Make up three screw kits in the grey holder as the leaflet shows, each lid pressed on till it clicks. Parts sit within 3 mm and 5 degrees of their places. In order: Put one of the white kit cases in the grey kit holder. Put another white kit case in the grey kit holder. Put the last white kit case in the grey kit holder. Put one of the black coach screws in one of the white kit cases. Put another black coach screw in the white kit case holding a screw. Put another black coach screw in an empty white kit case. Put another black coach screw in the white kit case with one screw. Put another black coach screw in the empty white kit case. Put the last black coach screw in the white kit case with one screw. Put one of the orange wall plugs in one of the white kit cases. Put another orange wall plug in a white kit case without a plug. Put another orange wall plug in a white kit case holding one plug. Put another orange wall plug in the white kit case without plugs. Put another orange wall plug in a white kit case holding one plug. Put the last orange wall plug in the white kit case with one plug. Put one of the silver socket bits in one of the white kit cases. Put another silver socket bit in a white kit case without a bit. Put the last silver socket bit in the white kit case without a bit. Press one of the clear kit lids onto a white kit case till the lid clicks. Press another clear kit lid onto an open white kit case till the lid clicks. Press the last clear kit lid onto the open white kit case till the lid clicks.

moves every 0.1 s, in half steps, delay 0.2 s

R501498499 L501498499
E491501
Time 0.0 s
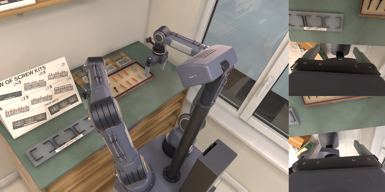C545 R540706499500600500573500568110e608649460 L469720449500600500573500568110e488649374

E469502
E437504
E404505
E377507
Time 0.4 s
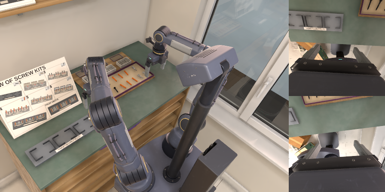C545 R540705500500600500573500568110e608649460 L469720449500600500573500568110e488649374

E362508
E359508
E370507
E394506
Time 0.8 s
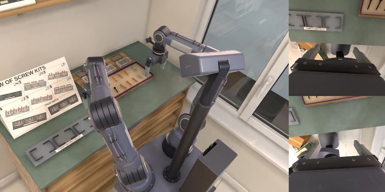C545 R540705500500600500573500568110e608649460 L469720449500600500573500568110e488649374

E427504
hold
hold
hold
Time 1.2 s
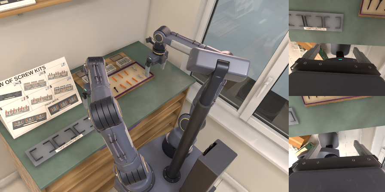C545 R540705500500600500573500568110e608649460 L469720449500600500573500568110e488649374

hold
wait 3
B500500502
B500498508
B499496516
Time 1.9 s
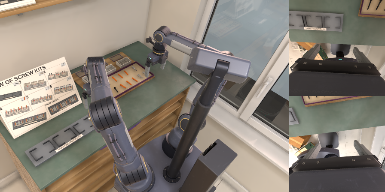C545 R540705500500600500573500568110e608649460 L469720449500600500573500568110e488649374

R501500498 B499495525
B499493533
B499491542
B498489550
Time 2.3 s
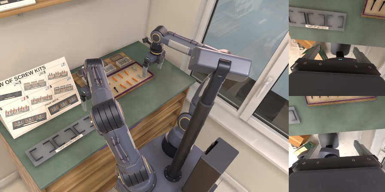C545 R536706499500600500569500572110e606649463 L467720445500600500569500572110e490649371

B498488555
B498487562
L502500498 B498486567
B498485572
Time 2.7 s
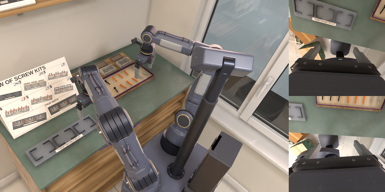C545 R523706496500600500557500582110e599649471 L464720432500600500557500582110e497649364

B498484576
B498483579
B498482582
B498482584
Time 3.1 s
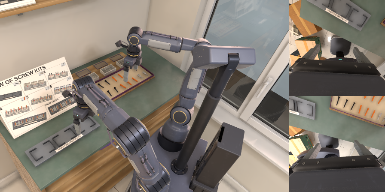C545 R504706487500600500535500594110e582649482 L463720410500600500535500594110e513649352

B498483584
B498483581
B498483581
B498483577
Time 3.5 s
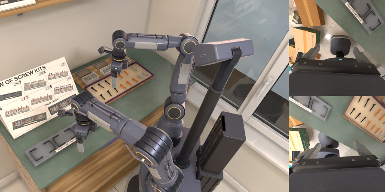C545 R488706474500600500510500599110e565649489 L467720389500600500510500599110e531649345

B498484576
B498485570
B498486564
B498488559
